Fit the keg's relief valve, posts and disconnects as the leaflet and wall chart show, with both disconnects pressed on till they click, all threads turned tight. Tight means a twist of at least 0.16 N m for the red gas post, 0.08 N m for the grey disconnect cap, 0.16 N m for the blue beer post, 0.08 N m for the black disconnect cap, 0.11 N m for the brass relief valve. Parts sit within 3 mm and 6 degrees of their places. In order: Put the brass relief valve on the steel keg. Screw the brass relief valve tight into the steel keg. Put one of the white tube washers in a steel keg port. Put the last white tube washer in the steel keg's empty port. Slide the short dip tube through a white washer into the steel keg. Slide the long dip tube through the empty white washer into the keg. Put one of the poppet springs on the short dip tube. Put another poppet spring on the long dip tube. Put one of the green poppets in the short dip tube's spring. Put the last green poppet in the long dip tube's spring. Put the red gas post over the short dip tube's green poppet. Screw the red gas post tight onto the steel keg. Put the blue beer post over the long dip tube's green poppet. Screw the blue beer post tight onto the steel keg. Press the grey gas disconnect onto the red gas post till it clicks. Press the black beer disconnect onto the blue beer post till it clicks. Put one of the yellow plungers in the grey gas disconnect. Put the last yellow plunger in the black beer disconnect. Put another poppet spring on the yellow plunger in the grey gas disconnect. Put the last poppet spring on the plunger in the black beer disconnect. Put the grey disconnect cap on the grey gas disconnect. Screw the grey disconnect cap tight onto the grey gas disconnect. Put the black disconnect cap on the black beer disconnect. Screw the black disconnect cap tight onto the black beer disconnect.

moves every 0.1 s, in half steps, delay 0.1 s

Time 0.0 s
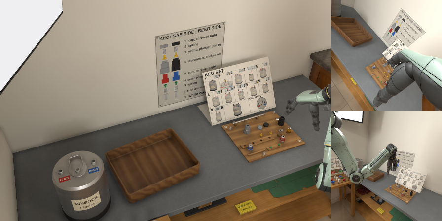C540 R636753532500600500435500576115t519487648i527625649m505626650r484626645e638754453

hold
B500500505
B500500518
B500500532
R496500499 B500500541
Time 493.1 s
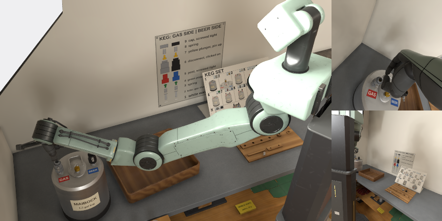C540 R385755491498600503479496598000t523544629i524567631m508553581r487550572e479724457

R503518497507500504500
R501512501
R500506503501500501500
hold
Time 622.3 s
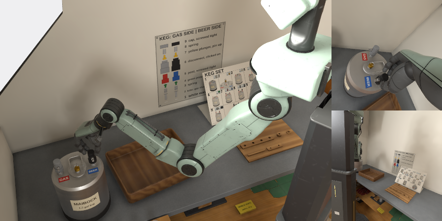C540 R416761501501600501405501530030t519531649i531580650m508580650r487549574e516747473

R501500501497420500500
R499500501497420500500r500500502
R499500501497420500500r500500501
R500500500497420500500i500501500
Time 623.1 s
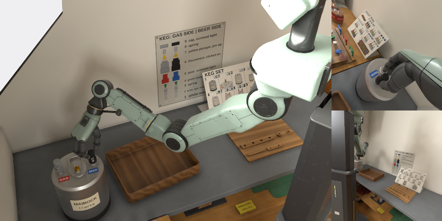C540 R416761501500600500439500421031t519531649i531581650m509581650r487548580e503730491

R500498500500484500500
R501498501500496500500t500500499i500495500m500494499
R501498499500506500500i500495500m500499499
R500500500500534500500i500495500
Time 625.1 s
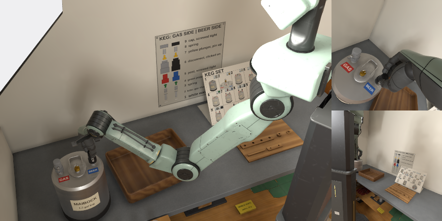C540 R416760501499600499464500593020t520536649i531575650m508575650r486551568e506741464

R500498500501516499500
Rt501509498i499496499
Rt501508498i499497499m500496498
Rt501506499m500497499
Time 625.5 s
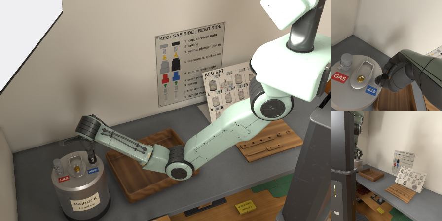C540 R416760501500600500477500597020t519536649i531575650m508575650r487552568e504740463

R501500501500502500500t500502500i500499500m500499500
R501500501500506500500t500500499i501500500m500501500
Rt500500499i500501500
R500500500499496499500t500500499m500501500
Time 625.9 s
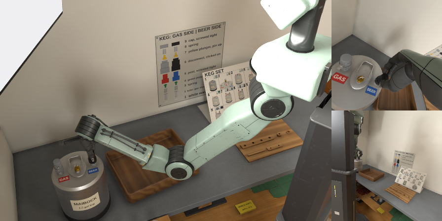C540 R416760501500600500479500598022t519535649i531575650m508576650r487552568e504739463

R500500500499466499500t500499500i499501500m500501500
R500500500500434500500t500497501i500503500m500503500
R501500501499422501500t500496501i500504500m500504500
R503500503499420501500t500498500i500503500r500499501
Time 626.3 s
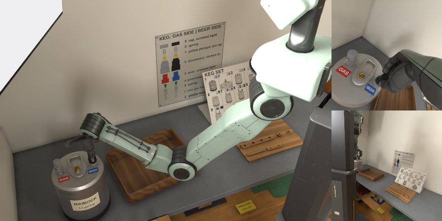C540 R416761501501600500449501586027t519532649i531578650m508578650r487552568e511744466

R501500501499420501500r500498505
R500500500499424501500t501505500i500498500m500498500r500497512
R500500500499450501500t501506500i500495500m500495500
R500500500499480501500t500506500i500495500m500495500r500499506
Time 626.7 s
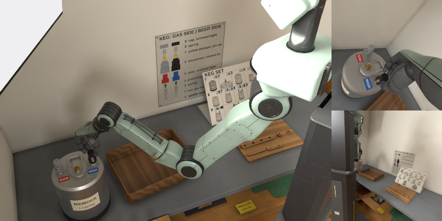C540 R416760501501600500410501544027t519533649i531579650m508579650r487549576e516747472

R500500500499494501500t500501500i500495500m500494500
Ri500499500m500494500
R500500500t501508498i499497499m500497498r500500499
Rt501515496i499494498m500496497r500500496
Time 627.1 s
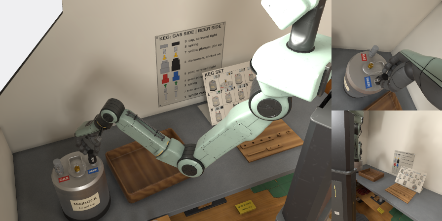C540 R416760501500600500408500540022t519534649i531576650m508575651r487549580e516747472

Rt501515496
Rm500495498r500500496
R500500500500504500500r500500497
R500500500500522500500i499494498r500500497
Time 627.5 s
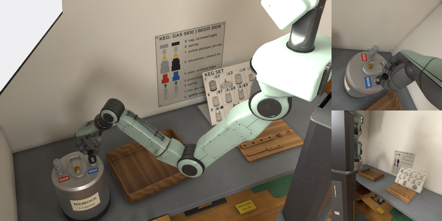C540 R416761501500600500408500540020t519536649i531575650m508575650r487549575e516747472

R500498500500540500500m499494498r500501497
R500498500500548500500t503514496r500501497
R500500500501548499500r500501497
R500500500501548499500r500501497
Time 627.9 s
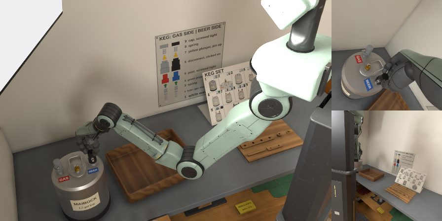C540 R416761501500600499421501562019t517536648i531575650m508575650r487549571e515747469

R499500501501550499500t505515496i498493498m500493497
R499498501501550499500r500501498
R500498500501546499500t506516496m500493497r500501499
R501498501501528499500t506518495i498492498m500492497
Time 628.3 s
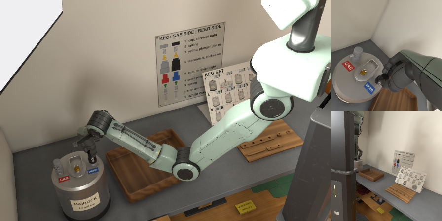C540 R416761501500600499450501587019t517537648i531574650m508575650r487551568e510744465

Rt505513497i499494499m500494498
R501500501500498500500t502504499i500498499m500498499
R501500501500494500500t500499500i500500499m499500500
R501500501500494500500i500501500m500501500
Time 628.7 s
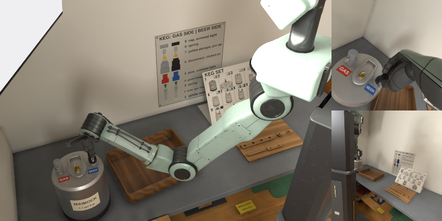C540 R416760501500600500460500592020t517536648i531574650m508575650r487551568e508742464

Ri499501500
Rt501500500i500501500m500502500
Rt500498500i500503500m500503500
Rt501495500i500506500m500505500r500498504
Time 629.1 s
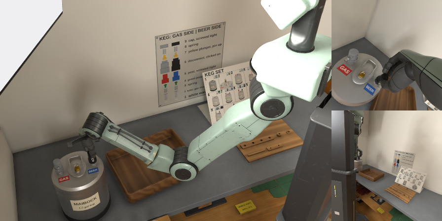C540 R416760501500600500458500591024t517534649i531577650m508578650r487551568e508743465

Rt502495500r500499506
Rt502498500i500502500r500499506
R500500500500494500500t502500500r500499507
R500500500500466500500r500499506
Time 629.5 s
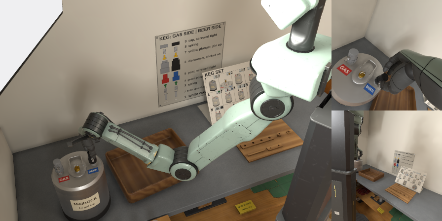C540 R416761501500600500457500590033t518530649i531582650m508582650r487550574e508743465

R500500500500434500500r500499504
R501498501499422501500
R501498501499420501500r500500501
R500498503499434501500
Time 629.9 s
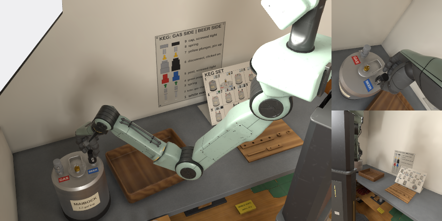C540 R416760501501600500415501553032t519530649i531581650m508582650r487548579e515747470

R499500501499466501500
R500500500499490501500
hold
Rt500503500i500498500m500497500
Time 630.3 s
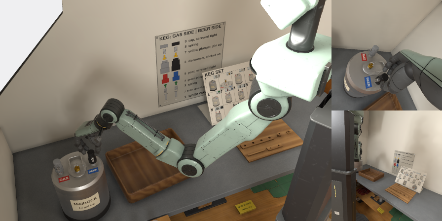C540 R416761501500600500408500539032t519530649i531581650m508582650r487549580e516747472

Rt500505500i500495500m500495500
Rm500495500
Rt500504500i500495500m500495500
Rt500501500i500495500m500495500
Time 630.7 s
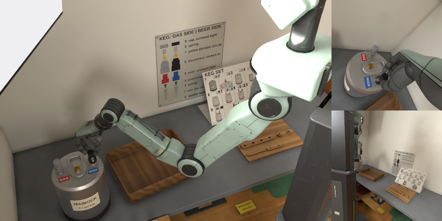C540 R416760501500600500408500540023t519535649i531577650m508576650r487549580e516747472

Rt500499500i499500500m500494500
Rt501506498i499498499m500498498r500500499
Rt501513497i499495498m500496497r500500496
Rt501516496i499493498m500494497
Ri499493498r500500496
Rt501515496i499492498m499493497r500500497
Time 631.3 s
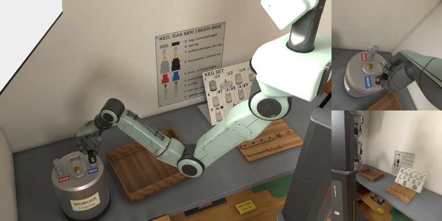C540 R416760501500600500408500540019t519536648i531575650m508575650r487549576e516747472

Rm499492497r500500497
Rt502515496r500501497
Rt502516496r500501497
Rr500501497
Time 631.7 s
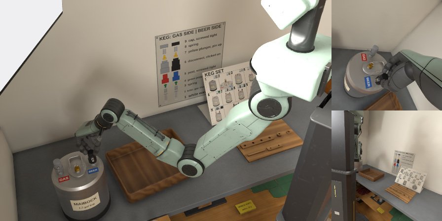C540 R416760501500600500408500540019t519536648i531575650m508574650r487549572e516747472

Rt502516495i498492497r500501497
Rr500501497
R499500499500508500500
R499500499500528500500
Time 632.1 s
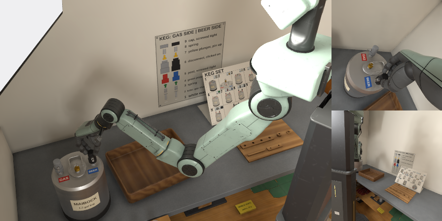C540 R416760501500600499409500541019t519537648i531575649m507574650r487551568e516747472

R500500500500544500500
R500500500501548499500
R500500500501550499500
R500500500501550499500t507516495m500492496r500501500
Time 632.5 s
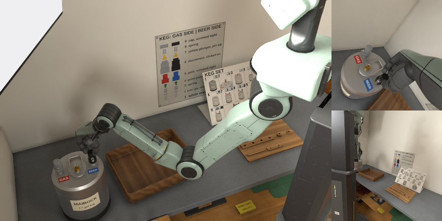C540 R416760501500600499423501564018t516537648i531574649m508574650r487551568e514746469

R500500500501548499500
R501500501500550500500
R500500500501542501500t509516496m500492497
R499500499501522499500
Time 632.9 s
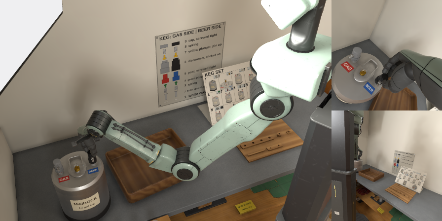C540 R416760501500600499453501588018t514537647i531574649m508574649r487552568e509743465

R497500497501504499500t506510498i499495499m500497499
R497502500500494500500t501501500i500499500m499500500
R497502500500492500500t500499500i500501500m500501500
Rm500501500
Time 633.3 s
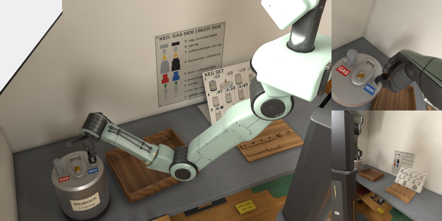C540 R416760501500600500459500591019t514536648i531575650m507573649r487552568e508742465

R499502499t501500500i500501500m500502500
Rt501499500i500501500m500502500
Rt501497500i500504500m500505500
Rt502496500m500504500
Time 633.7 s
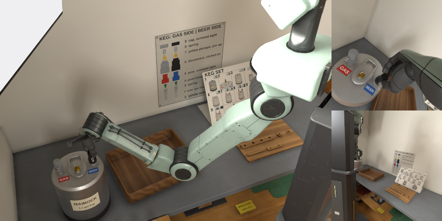C540 R416760501500600500458500591023t514534648i531577650m508576649r487552568e508742465

Ri500502500m500502500
R504492501t502498500i500501500m500502500r500498505
R510472504t503495500i500505500m500506500r500497508
R528458511t503492501i500509501m501510501r500497508
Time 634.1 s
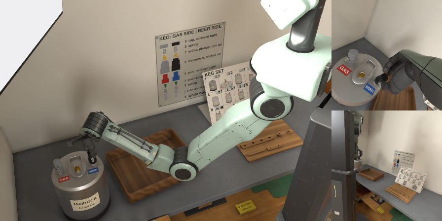C540 R416759501500600500458500591030t516531648i531580650m508580649r487550571e508742465

R558464522t503490501i500511501m501511501r500499506
R574478526t502489500i499511500m500511500r500500504
R563486522t501493500m500507500
R540492515
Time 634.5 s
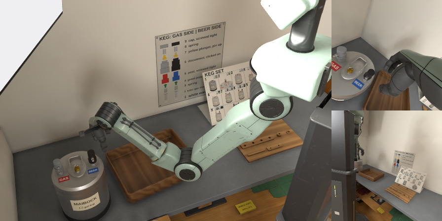C540 R430752506499600500458500591058t519518648i530595650m508595650r487548579e514747467

R516498506i500501500r500500501
R501500501
hold
hold
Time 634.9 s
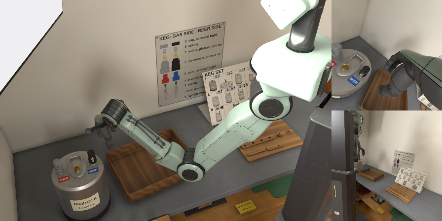C540 R432751507500600500458500591060t519517648i530596650m508595650r487548580e515747467

hold
hold
hold
hold
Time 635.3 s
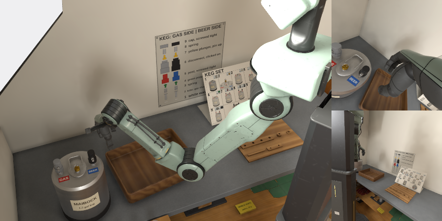C540 R432751507500600500458500591060t519517648i530596650m508595650r487548580e515747467

hold
hold
hold
hold
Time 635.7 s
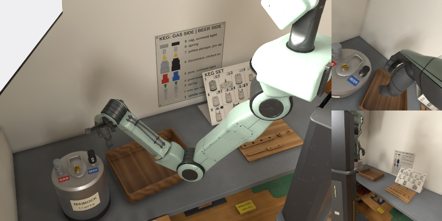C540 R432751507500600500458500591060t519517648i530596650m508595650r487548580e515747467

hold
hold
hold
hold
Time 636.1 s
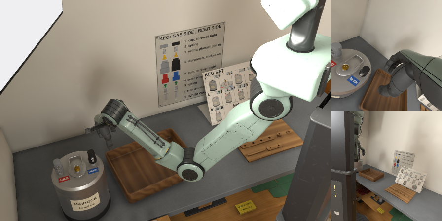C540 R432751507500600500458500591060t519517648i530596650m508595650r487548580e515747467

done
